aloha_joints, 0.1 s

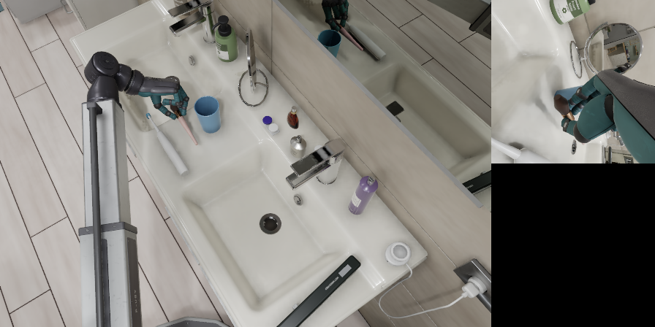R joints -14 100 266 129 104 -133, 765 22 72, -37 -35 -86, 59 -80 7, 13, tips 15 32 122, 24 60 122, 7 60 124, -8 28 64, -17 31 57. Torso joints 518. Camera 166 -280 985, 44 10 -89, 10 -99 -6
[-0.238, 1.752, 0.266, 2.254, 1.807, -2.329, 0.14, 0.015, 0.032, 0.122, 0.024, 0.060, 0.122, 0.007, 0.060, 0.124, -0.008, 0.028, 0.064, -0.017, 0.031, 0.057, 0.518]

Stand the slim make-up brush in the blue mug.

[-0.232, 1.768, 0.262, 2.276, 1.797, -2.306, 0.00, 0.016, 0.042, 0.119, 0.023, 0.056, 0.121, 0.006, 0.053, 0.121, -0.008, 0.028, 0.063, -0.017, 0.032, 0.057, 0.518]
